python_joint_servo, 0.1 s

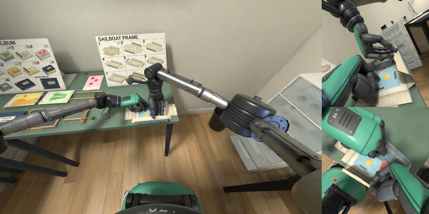R joints 75 6 -73 67 69 -99 50, 462 40 42, -72 -9 -69, 69 8 -72, 0, tips 17 38 124, 26 49 125, 4 51 124, -12 50 121, -28 49 110. L joints 70 52 -89 82 -19 39 83, 526 100 10, 7 -54 -84, -29 80 -53, 0, tips 21 -44 80, 18 -47 124, 6 -44 74, -10 -40 66, -23 -39 59. Torso joints 207. Base. Head 1 41. Camera 154 0 490, 63 1 -77, 1 -100 0
right.servo_j([1.314, 0.111, -1.268, 1.173, 1.207, -1.726, 0.877])
right.gripper.move(0.000)
right.move_thumb(0.017, 0.038, 0.124)
right.move_index(0.026, 0.049, 0.125)
right.move_middle(0.004, 0.051, 0.124)
right.move_ring(-0.012, 0.050, 0.121)
right.move_little(-0.028, 0.049, 0.110)
left.servo_j([1.217, 0.899, -1.551, 1.426, -0.338, 0.681, 1.446])
left.gripper.move(0.000)
left.move_thumb(0.021, -0.044, 0.080)
left.move_index(0.018, -0.047, 0.124)
left.move_middle(0.006, -0.044, 0.074)
left.move_ring(-0.010, -0.040, 0.066)
left.move_little(-0.023, -0.039, 0.059)
torso.move(0.207)
base.move(0.000, 0.000, 0.000)
head.move(0.013, 0.716)

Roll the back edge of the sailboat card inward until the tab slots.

right.servo_j([1.323, 0.097, -1.266, 1.144, 1.204, -1.723, 0.865])
right.move_thumb(0.017, 0.041, 0.123)
right.move_index(0.026, 0.047, 0.124)
right.move_middle(0.004, 0.050, 0.124)
right.move_ring(-0.012, 0.049, 0.121)
left.servo_j([1.206, 0.887, -1.557, 1.407, -0.341, 0.682, 1.438])
left.move_thumb(0.021, -0.045, 0.080)
left.move_index(0.018, -0.042, 0.123)
left.move_middle(0.006, -0.044, 0.075)
head.move(0.015, 0.716)
